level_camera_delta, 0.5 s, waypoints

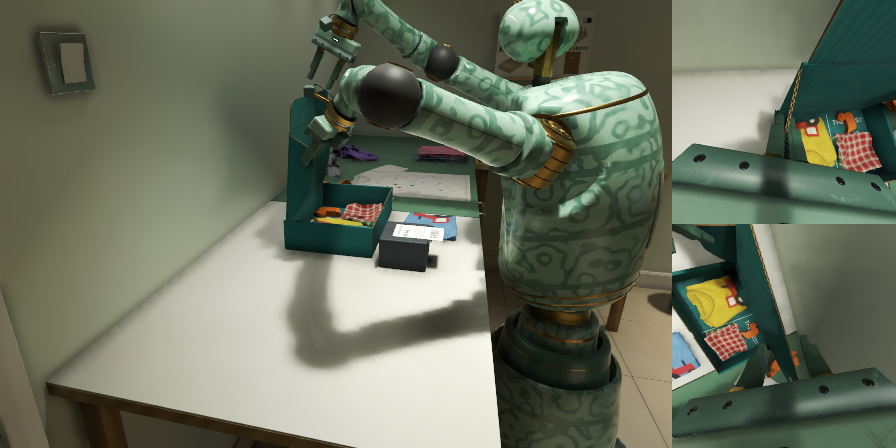R -40 82 1229, -44 89 11, -85 -45 27, 45. L -68 245 1039, -56 77 32, 52 2 85, 2. Base. Camera 1266, 0 37 93, 100 0 0

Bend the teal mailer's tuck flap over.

R484539503504493497500 L500500500500500500498 B500500500
